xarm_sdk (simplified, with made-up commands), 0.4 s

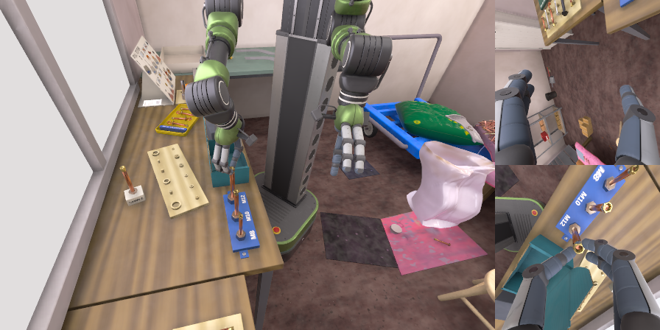R 464 116 161, 7 5 -100, 99 13 7, 10, tips 0 -11 145, 12 14 147, -12 19 147. L 380 389 258, 62 35 -71, -61 -35 -71, 126, tips 0 75 145, 12 -74 147, -12 -74 147. Base. Camera 817 478 601, -58 -49 -65, -65 76 1
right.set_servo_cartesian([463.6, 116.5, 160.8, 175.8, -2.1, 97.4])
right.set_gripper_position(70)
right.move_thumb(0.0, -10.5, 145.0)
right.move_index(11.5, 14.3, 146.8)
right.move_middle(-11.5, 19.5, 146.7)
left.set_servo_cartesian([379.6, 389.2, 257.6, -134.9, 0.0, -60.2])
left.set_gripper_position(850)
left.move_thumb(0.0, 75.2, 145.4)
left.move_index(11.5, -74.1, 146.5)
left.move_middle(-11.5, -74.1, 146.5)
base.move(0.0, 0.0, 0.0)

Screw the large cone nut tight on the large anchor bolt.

right.set_servo_cartesian([460.0, 118.5, 161.0, 175.8, -2.4, 60.5])
right.set_gripper_position(0)
right.move_thumb(0.0, 1.4, 139.4)
right.move_index(11.5, -3.4, 139.4)
right.move_middle(-11.5, 19.4, 146.8)
left.set_servo_cartesian([379.7, 389.3, 257.6, -134.8, 0.0, -60.2])
